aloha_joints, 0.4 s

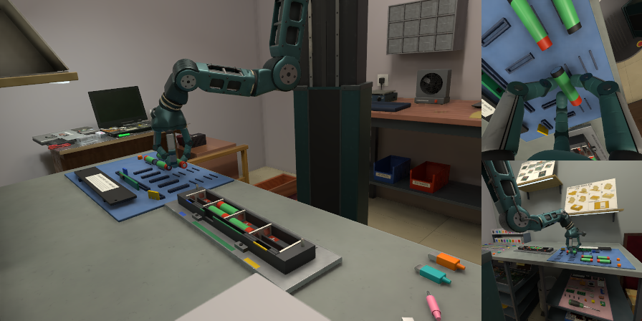R joints 31 4 98 -26 -71 -138, 380 -231 898, 0 0 -100, -33 94 0, 20, tips 0 -15 151, 20 12 153, -14 8 151. Torso joints 811. Base. Camera 943 507 1161, -72 -63 -29, -64 77 -8
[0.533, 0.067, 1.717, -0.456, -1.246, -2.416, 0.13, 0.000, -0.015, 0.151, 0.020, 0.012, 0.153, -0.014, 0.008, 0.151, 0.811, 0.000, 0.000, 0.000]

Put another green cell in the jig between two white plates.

[0.296, 0.107, 1.801, -0.559, -1.469, -2.259, 0.04, 0.001, -0.010, 0.149, 0.006, 0.003, 0.147, -0.008, 0.008, 0.149, 0.811, 0.000, 0.000, 0.000]
